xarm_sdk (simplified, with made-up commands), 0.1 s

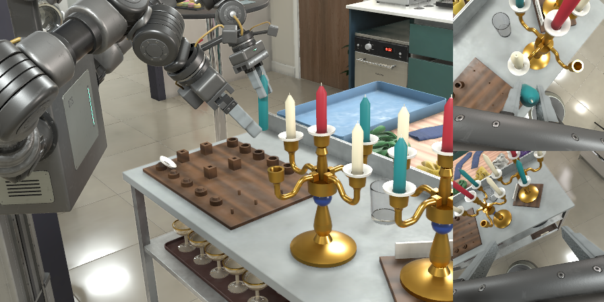R 497 -277 525, 55 30 -78, 39 -92 -8, 110. L 543 226 409, 36 -15 -92, -43 -90 -2, 24. Camera 541 -1300 889, -6 92 -39, 100 4 -7
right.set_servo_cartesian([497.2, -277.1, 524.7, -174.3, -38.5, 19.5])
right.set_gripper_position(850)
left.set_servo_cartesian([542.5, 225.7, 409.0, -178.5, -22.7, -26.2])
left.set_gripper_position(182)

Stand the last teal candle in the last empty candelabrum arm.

right.set_servo_cartesian([497.3, -276.9, 525.0, -174.3, -38.5, 19.5])
left.set_servo_cartesian([549.7, 169.7, 414.5, -178.8, -23.8, -26.0])
left.set_gripper_position(1)
